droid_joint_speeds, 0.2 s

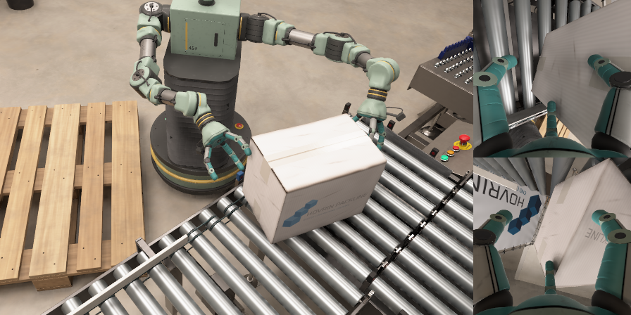R joints 79 -2 -60 58 -147 46 103, 758 165 857, 72 61 -33, -61 78 12, 131, tips 0 -75 146, 65 37 146, -65 30 147. L joints 109 60 -92 48 -101 85 -46, 641 574 880, 61 -14 -78, 78 -10 62, 118, tips 0 69 146, 59 -34 147, -55 -33 147. Torso joints 96. Camera 1605 126 1788, -69 3 -73, -5 99 9

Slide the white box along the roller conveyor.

[-0.05, 0.29, 0.00, 0.34, -0.14, 0.13, 0.18, 0.00, 0.000, 0.000, 0.000, 0.000, 0.000, 0.000, -0.001, 0.009, -0.003, -0.06, -0.40, -0.01, -0.40, 0.05, 0.02, -0.24, 0.08, 0.000, 0.000, 0.000, 0.000, 0.000, 0.000, -0.009, -0.001, -0.004, 0.001]
